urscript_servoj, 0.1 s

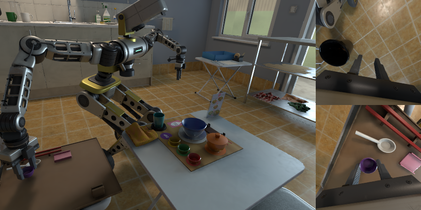R joints 71 125 -125 79 118 -45 -68, -20 -667 475, 0 0 -100, -11 99 0, 45. L joints 47 105 -62 131 89 -73 29, 265 399 597, 0 0 -100, 0 100 0, 36. Torso joints 88. Base. Camera 605 -1009 1012, -31 86 -41, 93 35 4
servoj([1.2442, 2.1834, -2.1847, 1.3741, 2.0563, -0.7878, -1.1878]) # right
rq_move(150) # right
servoj([0.8263, 1.8289, -1.0756, 2.2816, 1.5525, -1.2808, 0.4991]) # left
rq_move(172) # left
set_torso([0.088])
set_base([0.000, 0.000, 0.0000])

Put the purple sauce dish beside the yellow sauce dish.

servoj([1.2084, 2.2093, -2.1300, 1.3991, 2.0510, -0.8149, -1.1825]) # right
rq_move(173) # right
set_base([0.000, 0.000, -0.0002])
